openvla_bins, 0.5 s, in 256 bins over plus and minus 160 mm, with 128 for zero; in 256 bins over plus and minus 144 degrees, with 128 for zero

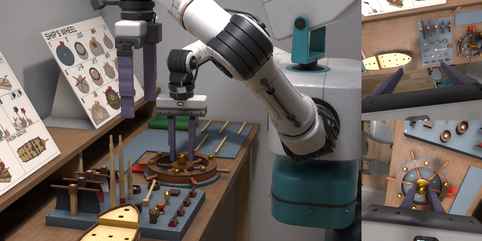R 4 96 1623, 1 96 27, -99 -3 14, 37. L -82 -35 1199, 1 96 28, 26 -27 93, 128. Base. Camera 584, -1 -96 -27

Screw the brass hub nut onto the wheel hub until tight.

128 128 128 128 85 116 75 128 128 128 128 128 128 255 128 128 128
